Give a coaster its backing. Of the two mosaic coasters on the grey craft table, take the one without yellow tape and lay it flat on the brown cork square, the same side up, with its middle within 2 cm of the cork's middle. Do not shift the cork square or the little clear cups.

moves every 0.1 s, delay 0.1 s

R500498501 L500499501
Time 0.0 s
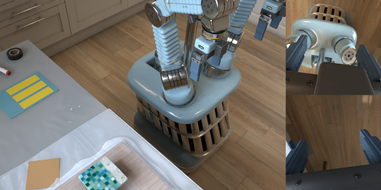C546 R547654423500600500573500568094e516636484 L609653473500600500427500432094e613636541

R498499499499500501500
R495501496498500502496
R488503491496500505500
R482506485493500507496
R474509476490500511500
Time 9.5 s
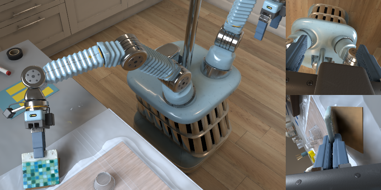C546 R424688367512556418492583555007e488657452 L609653473500600500427500432094e614635542

hold
R500498501500500500540
R500498501500500500540
R500499501500500500540
R500498501500500500540
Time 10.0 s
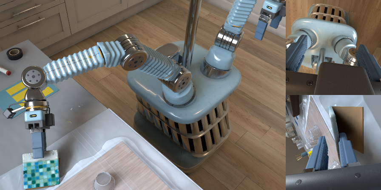C546 R424688366512556418492583556031e488657452 L609653473500600500427500432094e614635542

R500498501500500500540
R500498501500500500527
hold
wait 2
R500499502501500500500
R500501503503499501500
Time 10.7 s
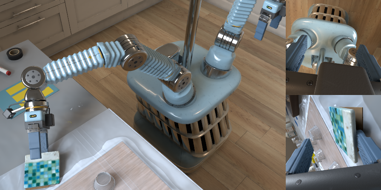C546 R424688366512556418492583556080e488658452 L609653473500600500427500432094e614635542

R500503505506499501500
R500504506508500501500
R499504509510500501500
R499503510510500502500
R499497513509500501500
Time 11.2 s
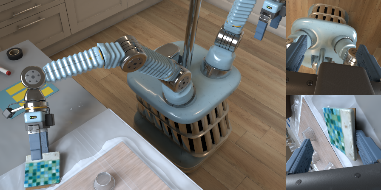C546 R424690369511566425490575565080e487659451 L609653473500600500427500432094e614635542

R499488515506500501503
R500477519
R503469522501499500504
R508461527
R511459530498500500505
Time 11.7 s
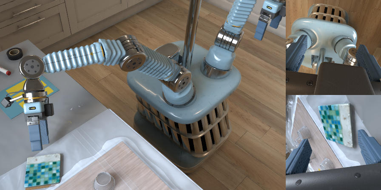C546 R424684376511571430489570570087e488658452 L609653473500600500427500432094e614635542

R514460530497500500500
R514466527497500499500
R511474520498500499500
R508482514
R504490507
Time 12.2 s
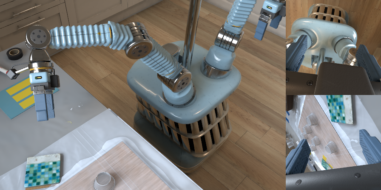C546 R430668388511569428490573568092e494650460 L609653473500600500427500432094e613635542

hold
hold
hold
hold
hold
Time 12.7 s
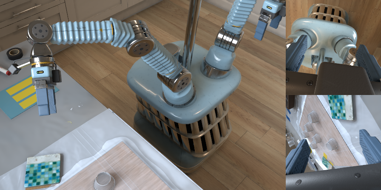C546 R430666389511568428490573568092e495649460 L609653473500600500427500432094e613635542

hold
hold
hold
hold
